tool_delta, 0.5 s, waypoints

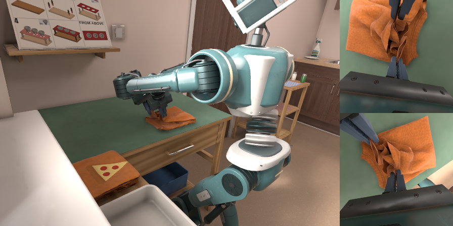R 0 453 1036, 24 91 34, 83 -37 42, 4. L -73 474 1109, 44 90 -3, -74 34 -57, 4. Base. Camera 516, 3 39 92, 100 -7 0

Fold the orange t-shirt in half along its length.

R487496503500499497496 L500500500499495500502 B500500500
